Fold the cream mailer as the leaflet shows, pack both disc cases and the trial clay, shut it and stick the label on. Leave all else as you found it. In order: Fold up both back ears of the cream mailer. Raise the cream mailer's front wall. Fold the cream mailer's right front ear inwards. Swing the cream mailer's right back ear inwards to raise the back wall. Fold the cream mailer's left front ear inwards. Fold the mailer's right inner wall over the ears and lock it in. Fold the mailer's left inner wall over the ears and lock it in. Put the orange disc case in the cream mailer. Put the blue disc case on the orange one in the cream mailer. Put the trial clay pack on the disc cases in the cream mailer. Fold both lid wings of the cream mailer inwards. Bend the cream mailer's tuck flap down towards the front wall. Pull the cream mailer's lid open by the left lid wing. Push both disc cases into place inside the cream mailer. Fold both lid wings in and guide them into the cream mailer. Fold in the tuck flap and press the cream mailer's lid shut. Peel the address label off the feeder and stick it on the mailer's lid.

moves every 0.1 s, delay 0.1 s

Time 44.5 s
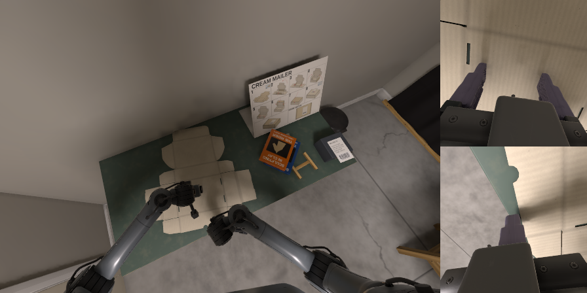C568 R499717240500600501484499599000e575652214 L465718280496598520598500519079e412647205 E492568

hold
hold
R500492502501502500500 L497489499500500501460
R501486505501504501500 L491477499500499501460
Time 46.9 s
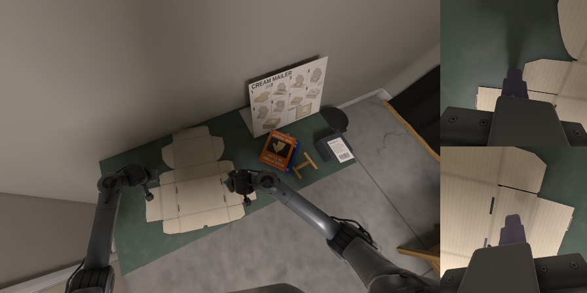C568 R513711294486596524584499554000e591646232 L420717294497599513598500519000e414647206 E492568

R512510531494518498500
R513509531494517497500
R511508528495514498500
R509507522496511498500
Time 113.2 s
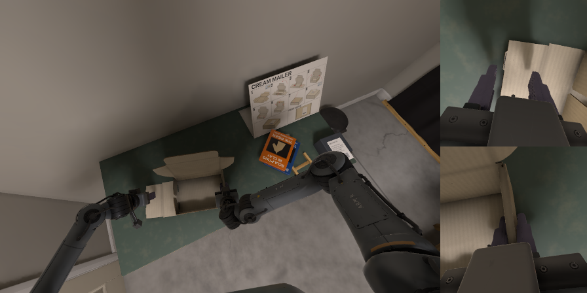C568 R507716285491576564599499516013e581621276 L419715271506596527598490515050e390630182 E492568

L505511499500499500500
L508512499500499499500
L509508500
L510500500500500498500
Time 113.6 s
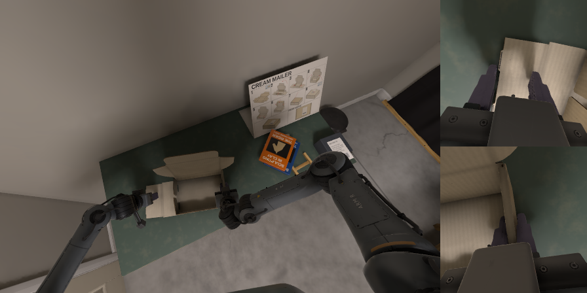C568 R507716285491576564599499516013e581621276 L421719271506596527598489516051e392632182 E492568

L513491501501500495500
L515486501501501493500
L517484500501501491500
L519486501501501492500
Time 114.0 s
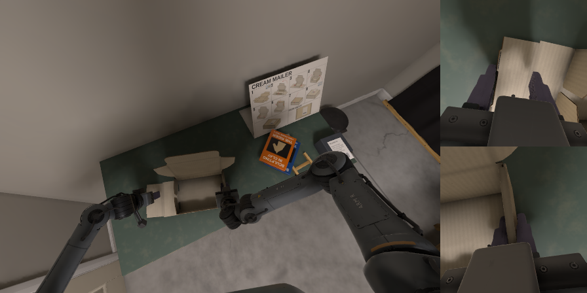C568 R508716285491576564599499516013e581621276 L426713272513595529597482517051e392632181 E492568

L518488501501501494460
L517492502500500496460
L513497502500500498460
hold
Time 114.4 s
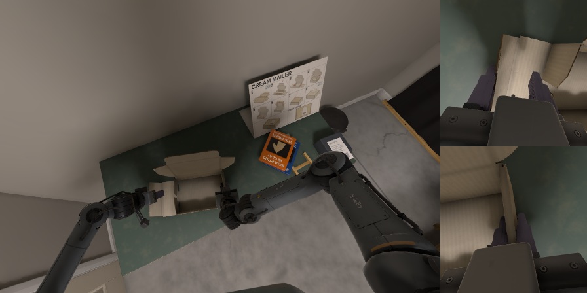C568 R508716285491576564599499516013e581621276 L431710273518594529596477516051e393632181 E492568

L501502500500500499460
L497503499500500499470
L496503499
L497502499
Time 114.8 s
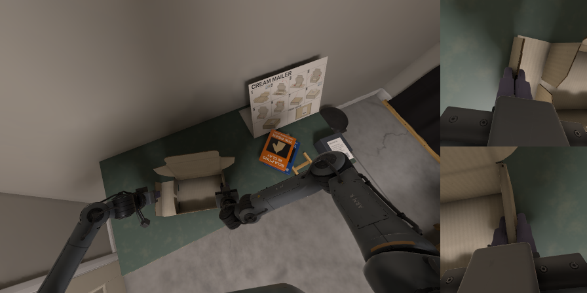C568 R508716285491576564599499516013e581621277 L430711273518594529596477516003e393632182 E492568

L500501499
L501501500
L501501500
hold
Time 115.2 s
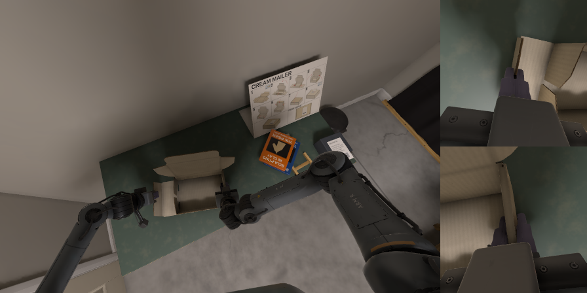C568 R508716285491576564599499516013e581621276 L430711272519594529596476515002e393632181 E492568

hold
L503496500500499501500
L505490500500499503500
L508484501499499504500
L511480502499500505500
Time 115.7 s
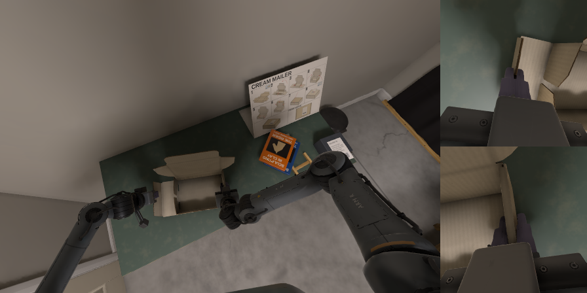C568 R508716285491576564599499516013e581621277 L430709272515595529597479516002e392632182 E492568

L516477503500500504500
L520477503500499502500
L525479504501499498500
L529482505502499494500e501502515
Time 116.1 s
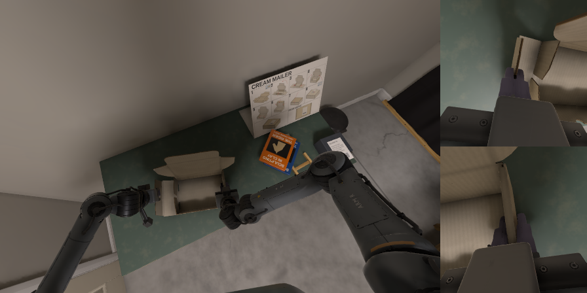C568 R508716285491576564599499516013e581621277 L436698273507596527598489516002e395635190 E492568

L529488505502500492500e495497512
L525493504502500493500e499499505
L517498503e502501499
L507501501501499497540e501501497
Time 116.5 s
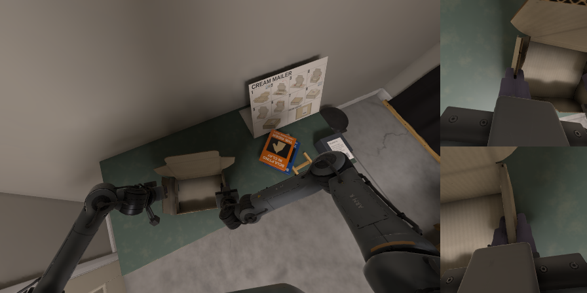C568 R508716285491576564599499516013e581621277 L445692275513595528597482515002e394635195 E492568

L501503500501499498540
R499503499 L501503500501499499540
L501502500500499500540
L501502500500499500540
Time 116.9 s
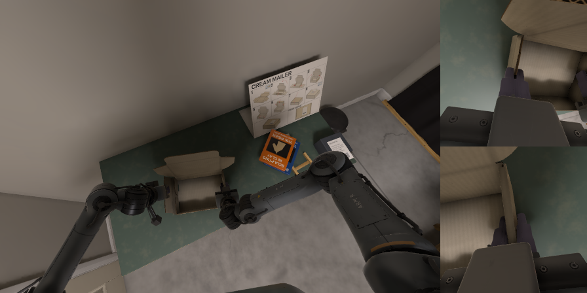C568 R508716285491576564599499516013e581621276 L447692275515595528597480515006e394635195 E492568

L501502500501500499539
hold
L499500500
hold
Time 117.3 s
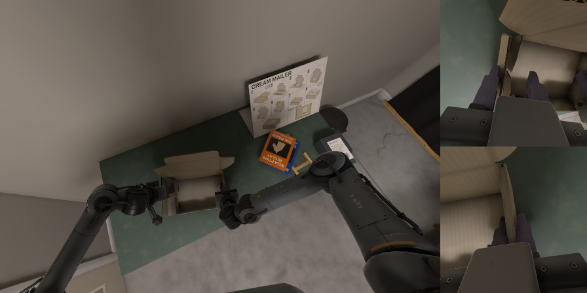C568 R508716284491576564599499516013e581621276 L447693275515595529597480516055e394635194 E492568

hold
hold
L498500499
L494500498500500501500e491492502
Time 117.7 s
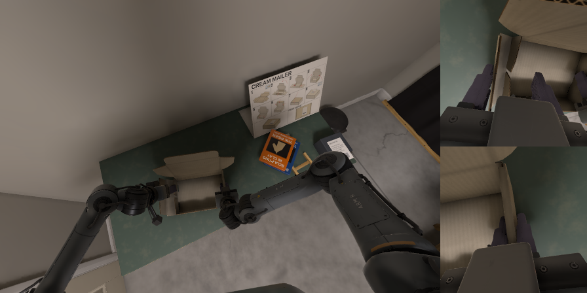C568 R508716284491576564599499516013e581621276 L447693275515595529597480516060e394635194 E492568

L484500497499500502500e482485502
L474499496499500503500e481483498
L466499494499500504500e481482492
L461500493499500505500
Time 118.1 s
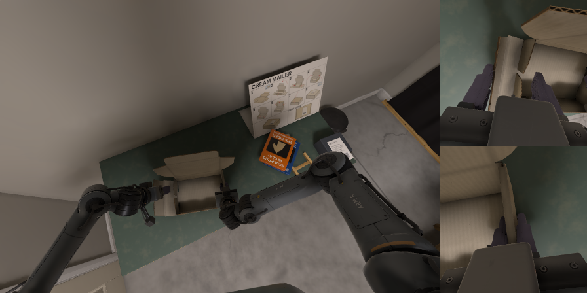C568 R508716284491577564599499516013e581621276 L438692274512595528597483516059e388630194 E492568

L458499493500500505500
L460499492500500505500
L465499493499500504500
L474499496499500503500
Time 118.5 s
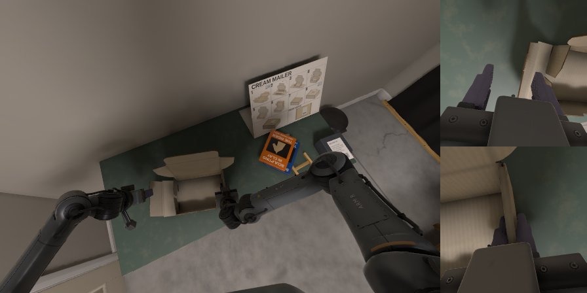C568 R507717284491577564599499516013e581621276 L421692271505596527598491516059e380621188 E492568

L486500498
L495500499
hold
hold
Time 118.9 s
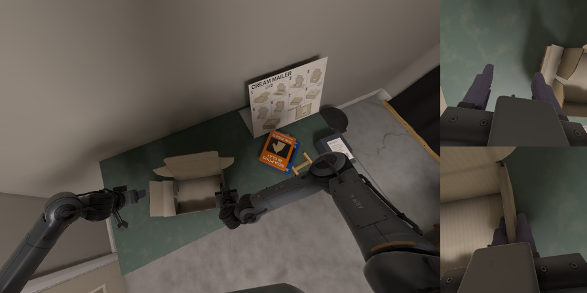C568 R507717284491577564599499516013e581621276 L415692270503596527598492516059e377617187 E492568

L500509499500500502500
L500517499499500504500
L503521499499500504500
L504520500500500504500
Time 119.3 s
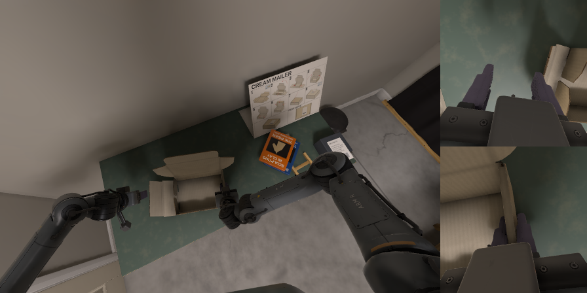C568 R507717284491577564599499516013e581621276 L416698270499597526599497516059e380620187 E492568

L508513500
L512504502500500499500
L516497503500500497500
L520494503501500495500
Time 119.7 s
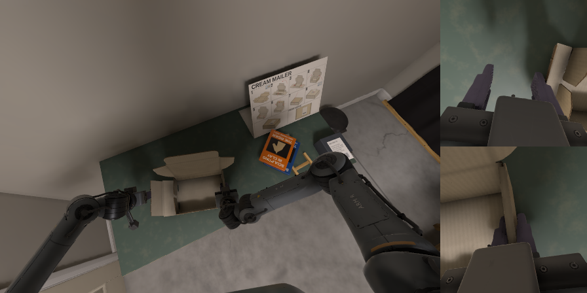C568 R507717284491577564599499516013e581622276 L421700271499597526599497516059e383624188 E492568

L522494503502500494500
L521495503503499494500
L520495502506499496500
L519495502510499497500
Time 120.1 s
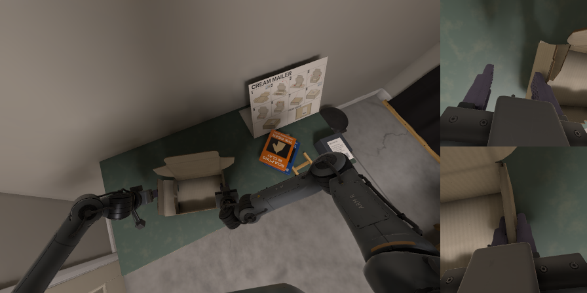C568 R508717284491577564599499516013e581622276 L428698272506595530598489517058e384625187 E492568

L520497502513499499500
L519497502513499502500
L522498503512499502500
L527501504510498500500
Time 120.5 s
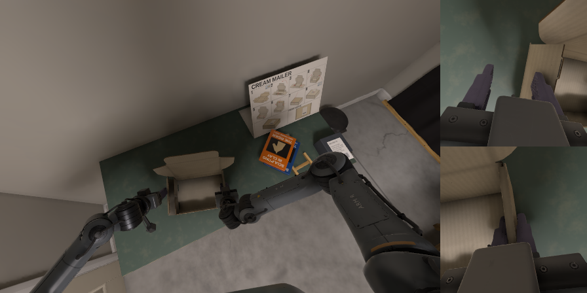C568 R507717284491577564599499516013e581622276 L437696273505589546598486516059e385625179 E492568

L528505503509498499500
L527510503509499498477
L520514502508499497500
L514516501507499496500
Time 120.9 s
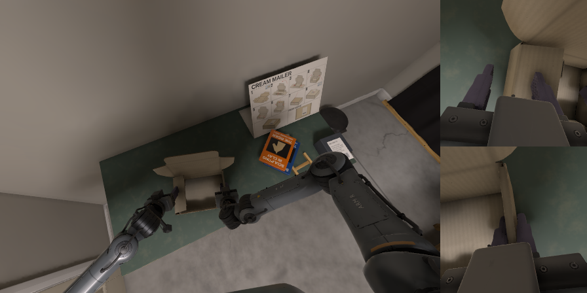C568 R507717284491577564599499516013e581621276 L449699275506581558597481516059e391629175 E492568

L511513500506499498500
L508509499
L504506499501500501500
L503505499500500503500
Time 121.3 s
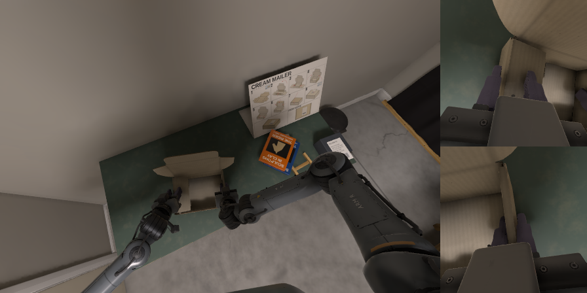C568 R507717284491577564599499516013e581622276 L453703276508577564596477516037e396633173 E492568

L503507499500500506500
L503510499500500508487e511510506
L500514499499500511500
R500503500501500499510 L498516499499500512500
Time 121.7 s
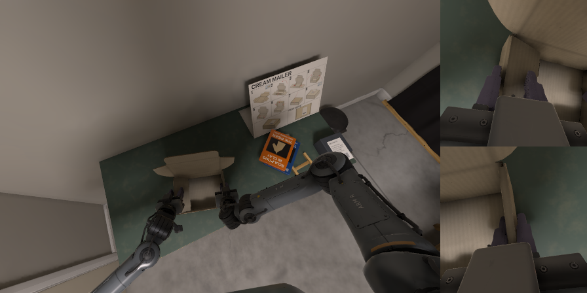C568 R508717284491577564599499516013e581622276 L454706276499576564598488516033e402637175 E492568

L498516498499500509500
L500517498499500505500
R500502500 L499518498498501503500
L498515498499501502497
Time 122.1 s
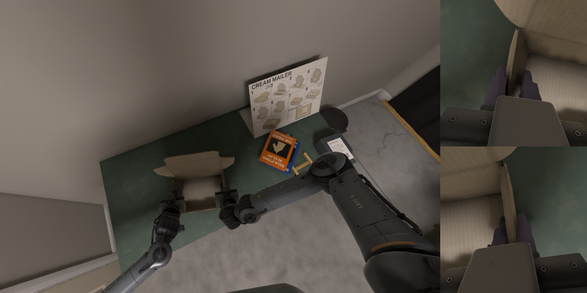C568 R508717284491577564599498516023e581622276 L453711276491576564599498516025e406640177 E492568

R501501500 L497514498499500502500
R501499500 L497514498
hold
R500501499500500500500 L500498499500500500500
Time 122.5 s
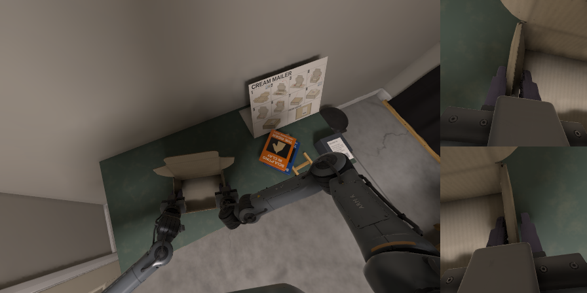C568 R508716284492577564599498516023e581622276 L453714276491576564599498516023e407641177 E492568

hold
hold
hold
hold
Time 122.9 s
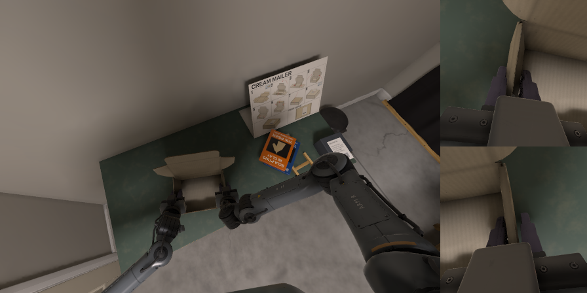C568 R508716284492577563599498516023e582622276 L453713275491576564599498516023e406640177 E492568

R499499500501500499496 L498503500499500502500
R500498501501500498500 L497506500499500504495
R502498501502500494500 L496506500499499506500
R503498501502500490500 L495504499498499509494
R504499500502500489500 L494504499497500512500
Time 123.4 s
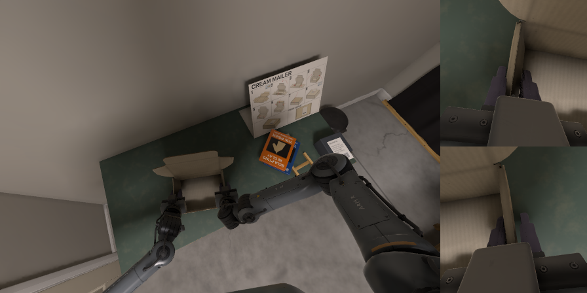C568 R508716285497576565598491516020e581624274 L452714276487576563599504516023e409642178 E492568

R505500501502500489500 L493504499497499514500
R506502501501500490500 L493504499497499513500
R506505501501500493500 L493506499498499512508
R506508501 L495509499
